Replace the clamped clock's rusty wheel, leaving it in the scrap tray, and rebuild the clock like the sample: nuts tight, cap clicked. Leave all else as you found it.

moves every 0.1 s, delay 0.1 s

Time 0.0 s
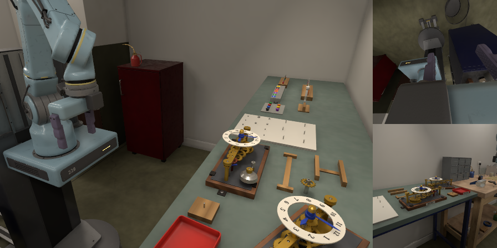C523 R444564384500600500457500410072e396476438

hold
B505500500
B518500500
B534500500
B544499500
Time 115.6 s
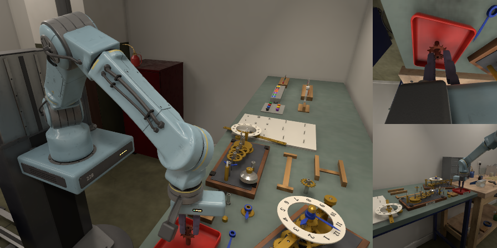C523 R502604346500600500599500489016e443511384

R499493501
R501488502499499500500
R507485504498497500500
R518487509497494500500
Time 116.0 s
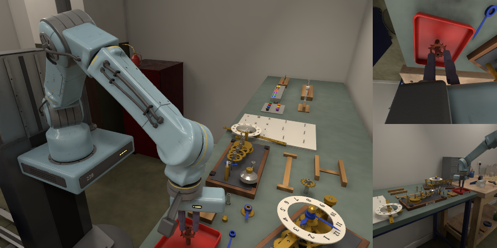C523 R501601346500600499599500489016e442510385

R532494515494489501500
R544499521491484500500
R550502524490482499500
R550502523491482499500
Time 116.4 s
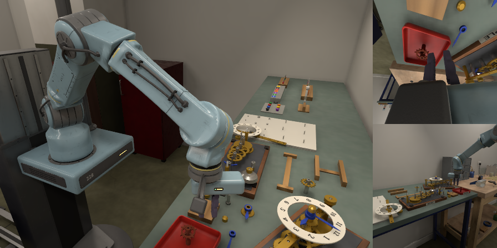C523 R514598352501600491600500505016e449510391

R551502524491481498500
R551502525490481497500
R552501525490481496500
R552501524491482496500
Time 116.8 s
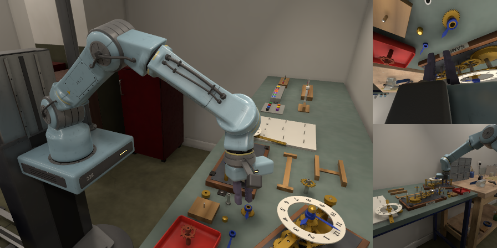C523 R536599363508597478594500533016e462516399

R551501524491482496500
R552501525492482495500
R553501526492482494500
R552501525492482493500
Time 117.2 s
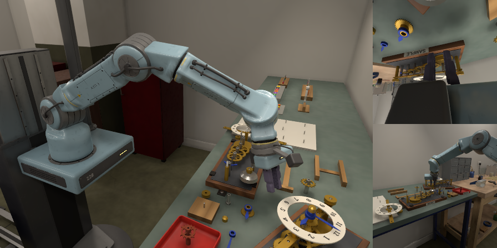C523 R559599373521593469582500557016e473524407

R551501526493482493500
R546501523494483494500
R533501516496488495500
R519500509498493496500
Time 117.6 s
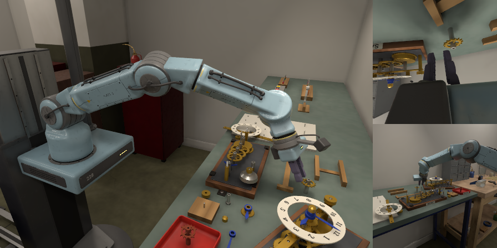C523 R580600384537587468565501576016e483536414

R508500503499497498500
hold
hold
R500500500
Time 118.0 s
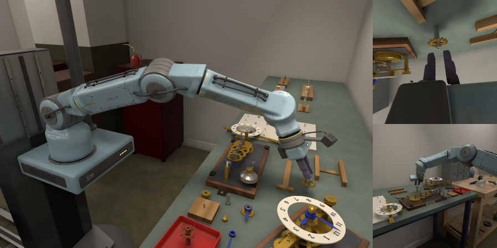C523 R586600386542585468560500580016e485540415

hold
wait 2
R502506499
R504511498
R504511500
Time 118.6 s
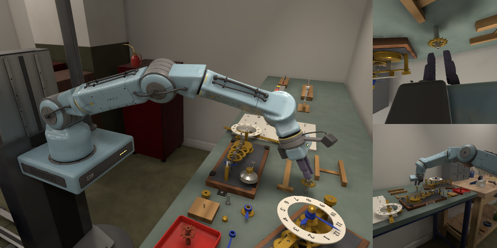C523 R586601386543585468560500580016e485541415

R502506502
R501504502
R501502501
hold
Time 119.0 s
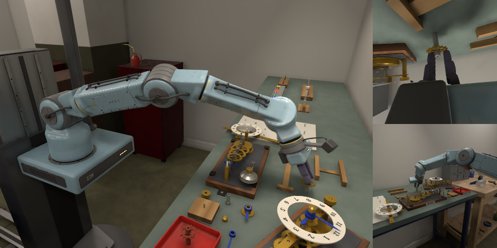C523 R587604386542585468560500580016e487544415

R500499500500500500484
hold
hold
hold
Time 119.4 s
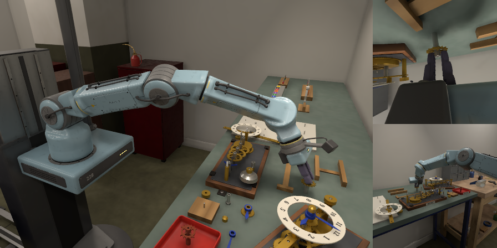C523 R587604386542585468560500580010e487544416

hold
hold
hold
hold
R500493500
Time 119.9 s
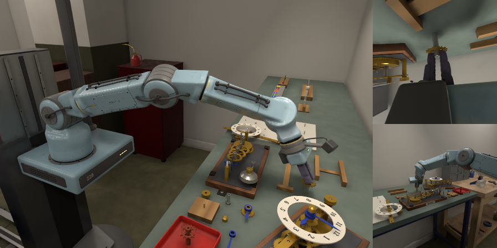C523 R587604386542585468560500580009e487544415

R500485500
R500476501
R498473501500501500500
R491475504500507500500
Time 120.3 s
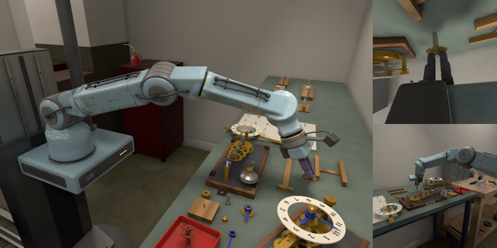C523 R587598387542585468560500580009e486542416

R481480507500515500500
R469486512500524500500
R459491515500532500500
R453494518500537500500
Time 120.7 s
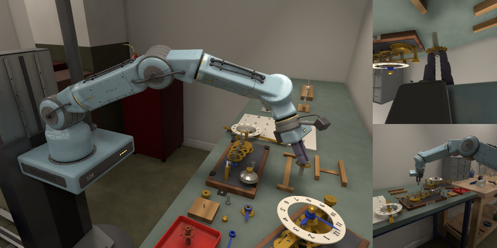C523 R579590390535585460575500566009e482529421

R450495520500539500500
R448494521500540500500
R449494521500540500500e491481521
R450495521500539501500
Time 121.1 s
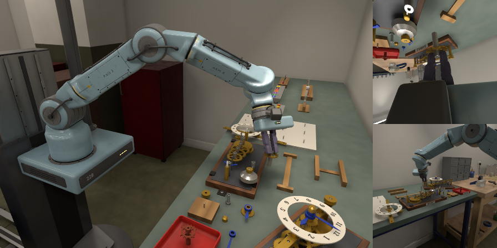C523 R558587398509585448599499515009e478516434

R451495521500538501500
R462496519500530500500
R476498512500520500500
R487500506501510501500
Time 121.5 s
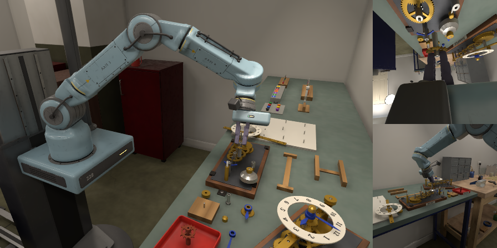C523 R539585407482585450593499464009e474509440

R496500503501503501500
hold
hold
hold
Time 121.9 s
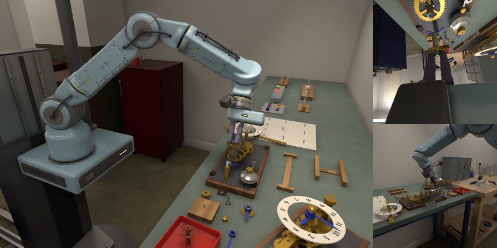C523 R535585408476585453590500455009e473508441

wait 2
R500501500
R500503500
R500505500
R500506501
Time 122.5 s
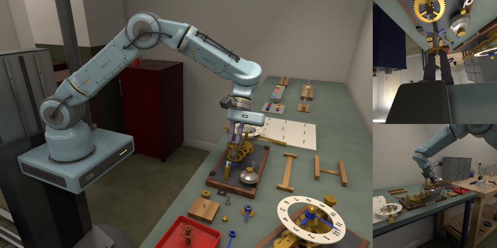C523 R535585408476585453590500456009e473509441

R500506501
R500506501
R500506501
R500506501
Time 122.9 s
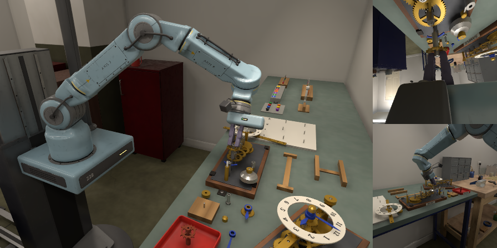C523 R536588408476585452590500456009e474510441

R500506501
R500506501
R500506501
R500506501
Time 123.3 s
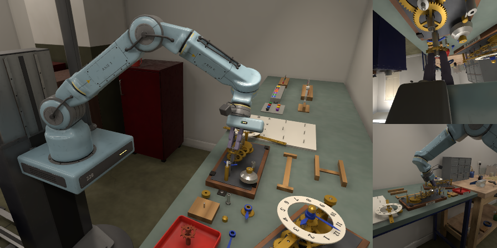C523 R536590408476585452590500456009e475511441

R500505501
R500505501
R500506501
R500506501
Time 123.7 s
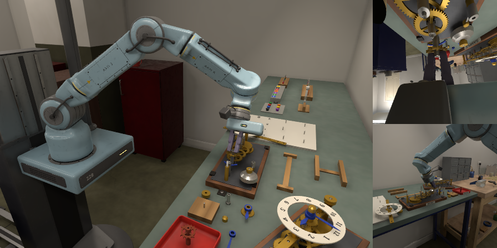C523 R536593408476585452590500456009e476512440

R500506501
R500506501
R500506501
R500506501
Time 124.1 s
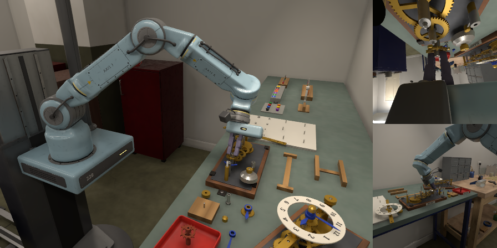C523 R536595408476585452590500456009e476513440

R500505501
R500505501
R500506501
R500505501
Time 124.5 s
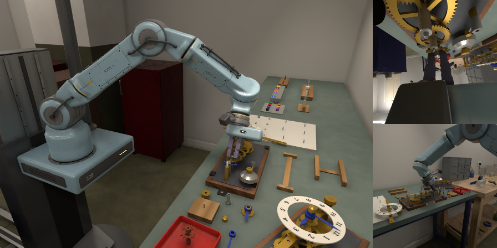C523 R535598408476585452590500456009e477514440

hold
hold
R500501501500500500510
R500501501500500500507
hold
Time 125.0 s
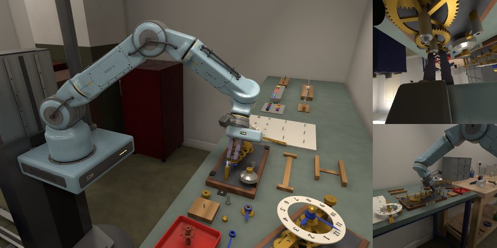C523 R535599408476585452590500456011e478514440

hold
R499497500500500500495
R498491500500500500495
R500484504501498500500
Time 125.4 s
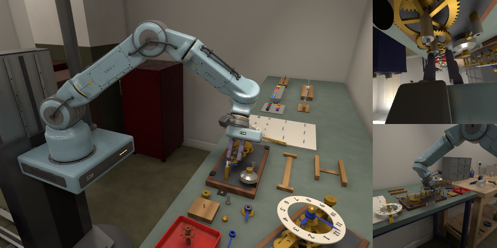C523 R535599409476585452590500456018e477514440

R503478510503495502500
R508475521507489504500
R514475534512482506500
R518479545514476507500
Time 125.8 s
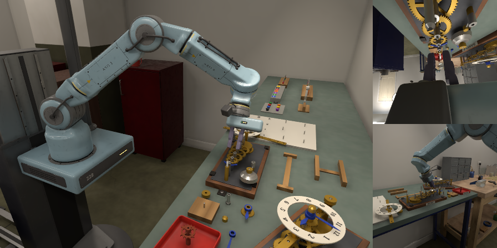C523 R537590413478586455593505464014e475510441

R520486550516473507500
R520497551516472506508
R520507551515471505500
R521515551514472504500
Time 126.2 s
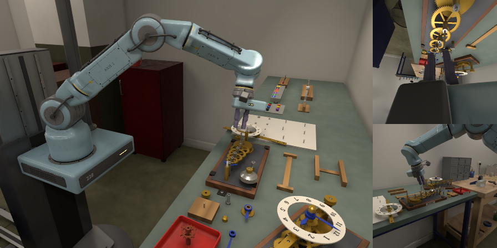C523 R545584434484593468598518504015e475511444

R521519549514473502500
R520522547514473500500
R519525546513474499500
R519528545511475498500
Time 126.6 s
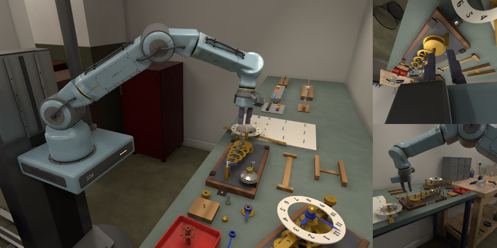C523 R554591455491598483587516547022e481519447

R519530543510475497500
R516526536509479497500
R512518524507486498500
R507511514504492498500
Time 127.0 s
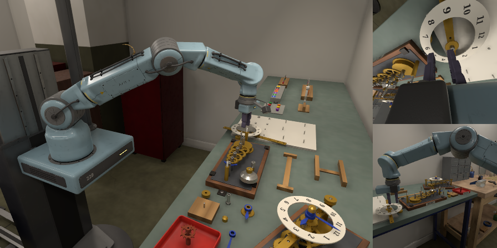C523 R561602473498600496565504576022e487530451

hold
hold
hold
hold
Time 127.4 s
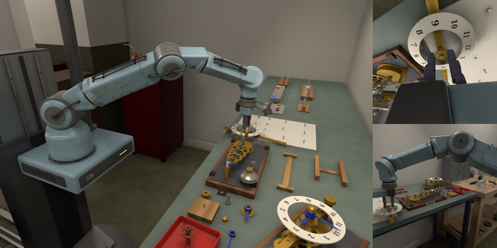C523 R563605477500600500559500581022e488533451

R500500500
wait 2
R500505500
R501511501
R501516501
R500516500
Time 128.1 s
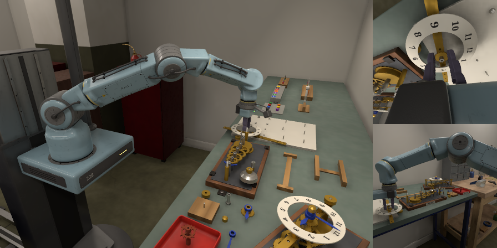C523 R563608477500600500559500581022e489534452

R500512501
R501506502
hold
R501501501
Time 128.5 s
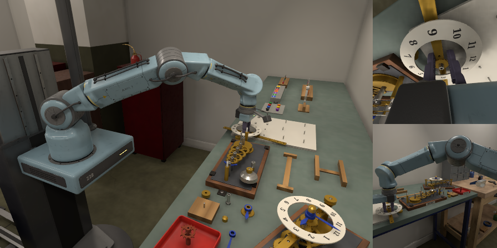C523 R564612478500600500559500581022e490537452

R501501500500501500477
hold
R500501500500500500500
hold
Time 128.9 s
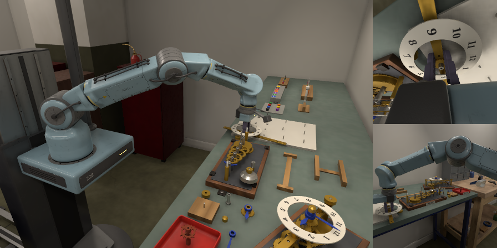C523 R564612478500600500560500580016e490537452

hold
hold
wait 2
R500497500
R500491500
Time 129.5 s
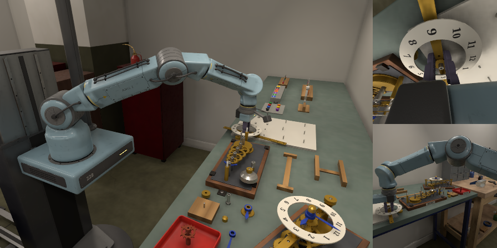C523 R564612478500600500560500580015e490537452

R500481500
R500474500
R499471497500503500500
R498472494500506500500
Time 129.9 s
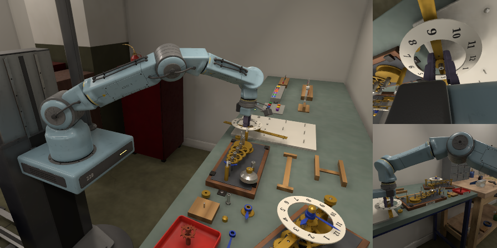C523 R564604478500600500560500580015e489534452

R495477487500511500500
R493483482500515500500
R493486479500518500500
R492487479500518500500
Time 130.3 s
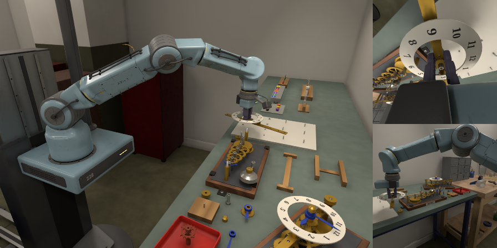C523 R561595471500600500574500568015e486527449

R492488480500518499500
R492488479500518499500
R492489479499518500500
R492489479499518500500
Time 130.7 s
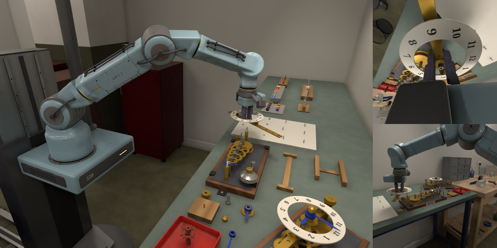C523 R558590463500600500589500545015e481520445

R492489480500518500500
R492489479500518500500
R493491479500517500500
R493492480500517500500
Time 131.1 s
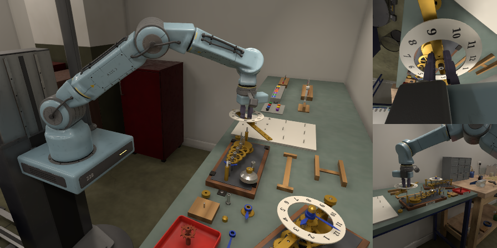C523 R554586454500600500598500519015e477514441

R492492479500518500500
R492493479500518500500
R492494480500518500500
R492495480499518500500
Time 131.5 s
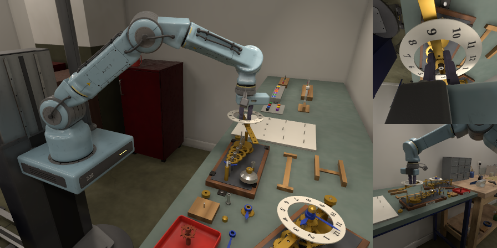C523 R551583445500600500600500492015e474510437

R492496480499518500500
R492497480500517500500
R493501481500516500500e494496489
R494503483500514500500e496498491
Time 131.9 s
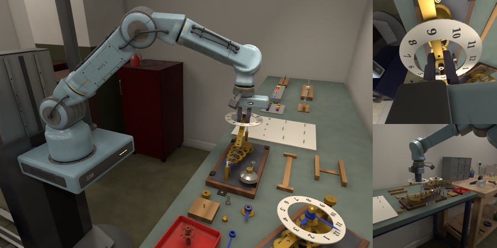C523 R548582436500600500594500466015e470506435

R496506490500509500500
R498507496
R500505499499501500500
hold
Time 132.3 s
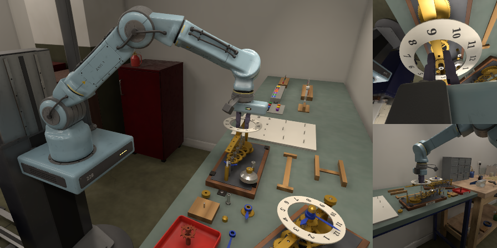C523 R546585432500600500590500456015e469506432

hold
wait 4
R500501500
R499503500
R499505500
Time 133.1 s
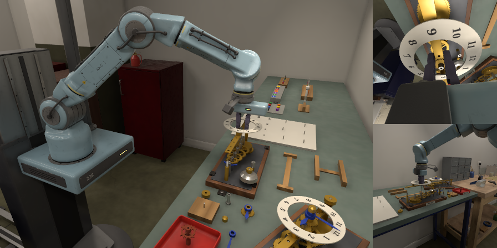C523 R546585432500600500590500455015e470506432

R500505500
R500505500
R500505501
R500505500
